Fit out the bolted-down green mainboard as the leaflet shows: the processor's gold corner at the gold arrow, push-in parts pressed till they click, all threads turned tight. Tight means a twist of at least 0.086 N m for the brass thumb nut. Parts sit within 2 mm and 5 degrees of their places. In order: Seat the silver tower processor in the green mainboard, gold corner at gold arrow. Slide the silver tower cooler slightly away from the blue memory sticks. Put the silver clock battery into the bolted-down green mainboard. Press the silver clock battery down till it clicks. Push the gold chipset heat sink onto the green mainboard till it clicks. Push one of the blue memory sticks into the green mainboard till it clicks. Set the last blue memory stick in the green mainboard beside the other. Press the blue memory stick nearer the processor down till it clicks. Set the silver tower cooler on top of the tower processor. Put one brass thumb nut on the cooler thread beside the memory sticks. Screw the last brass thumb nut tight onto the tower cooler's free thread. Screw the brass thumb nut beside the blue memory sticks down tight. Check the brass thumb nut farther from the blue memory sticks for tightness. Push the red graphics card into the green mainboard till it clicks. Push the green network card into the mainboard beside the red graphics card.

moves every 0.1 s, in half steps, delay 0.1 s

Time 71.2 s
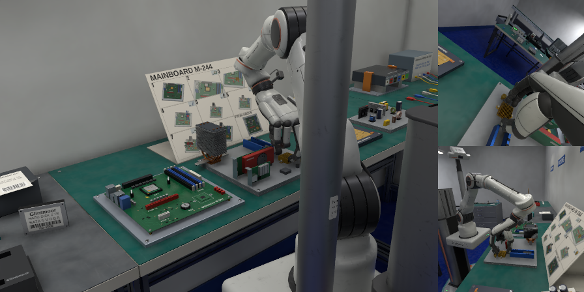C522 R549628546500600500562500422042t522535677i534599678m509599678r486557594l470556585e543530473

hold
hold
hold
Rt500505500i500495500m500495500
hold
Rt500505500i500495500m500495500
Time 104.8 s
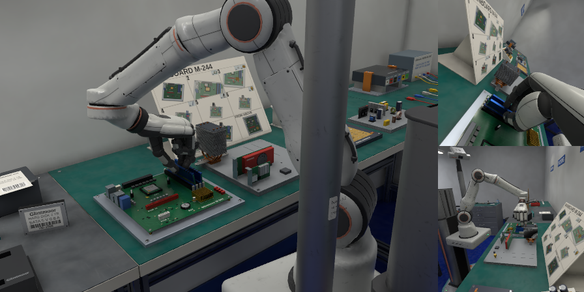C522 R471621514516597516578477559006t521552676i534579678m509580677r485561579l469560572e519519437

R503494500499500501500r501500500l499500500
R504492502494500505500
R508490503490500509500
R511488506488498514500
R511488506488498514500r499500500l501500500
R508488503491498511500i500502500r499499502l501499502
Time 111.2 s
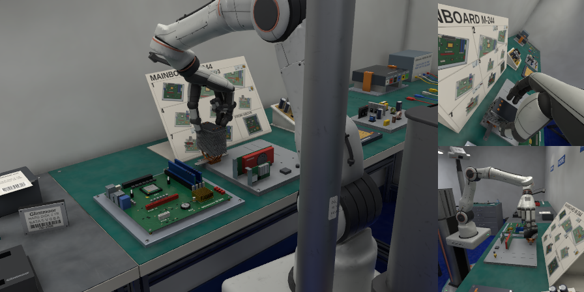C522 R492606550500600500577500564062t522525677i534608678m509608678r486557594l470556585e533517446

R501512499
hold
R501500499
hold
hold
Rt500506500i500495500m500495500
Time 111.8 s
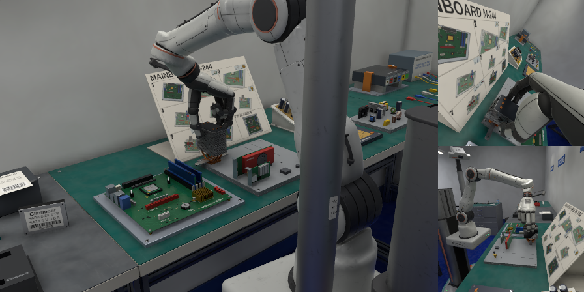C522 R492608550500600500577500564062t522525677i534608678m509608678r486557594l470556585e532517446

hold
Rt500505500i500495500m500495500
Rt500505500i500495500m500495500
Ri500495500m500495500
Rt500505500i500495500m500495500
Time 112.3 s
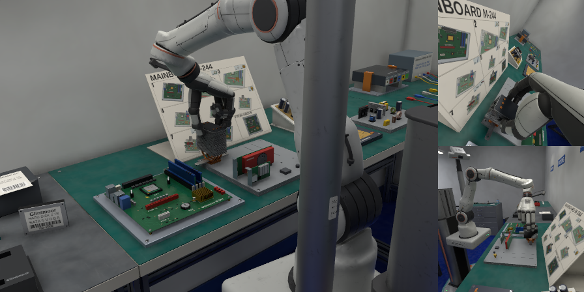C522 R492608550500600500577500564047t522532677i534600678m509601678r486557594l470556585e532517446

Rt500501500i500499500m501500500
Rt500510498i499496499m500497499r500500498l501500498
Rt501519495i499492498m499492497r500500496l501500496
Rt502525493i499488497m499488496r500500496
Rr500500496l501501496
Rt502524494i499487497m500487496r500500496l501501496
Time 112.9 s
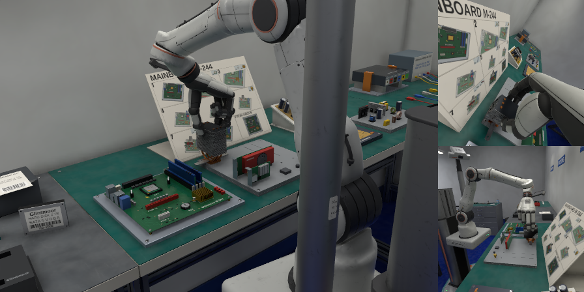C522 R492608550500600500577500564042t522535676i534599678m509599678r486557589l470556580e532517446

Rr500500496
Ri498487497r499501496l500501497
Rr499501496l500501497
R501484499
R500462497r500501497l500501497
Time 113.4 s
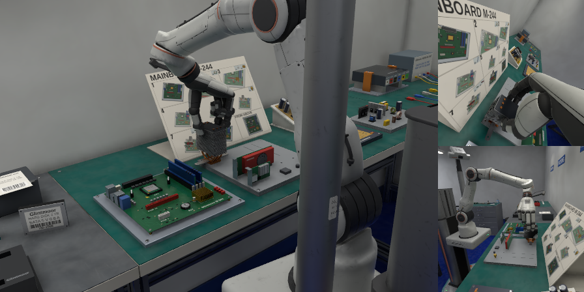C522 R492608550500600500577500564042t522535676i534599678m509599678r486557583l470558575e532517446

R492438488
R480424472m499488496r500502498l500501498
R465430453
R449454435r499502498
R440478425
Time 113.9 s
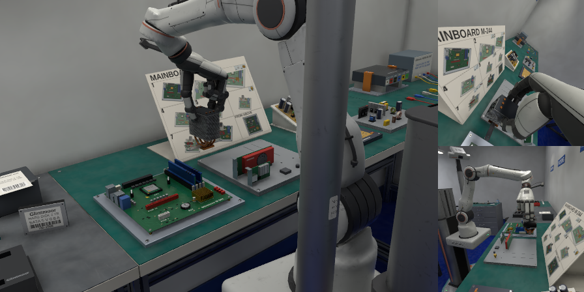C522 R485592540499600501577500564042t522535676i533599678m509599678r486559580l469559572e534515440

R437490425499502501500
R437494422499502501500
R437494422
R437492422
R436492421497502500500
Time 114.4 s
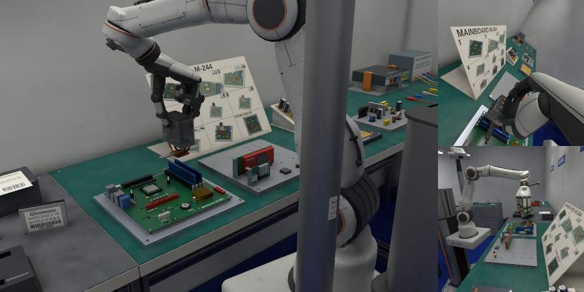C522 R467590520500600501578500563042t522535676i533599678m509599678r485560580l469559572e530515435

R438496424
R441504427
R454518441
R469536460
R487544480
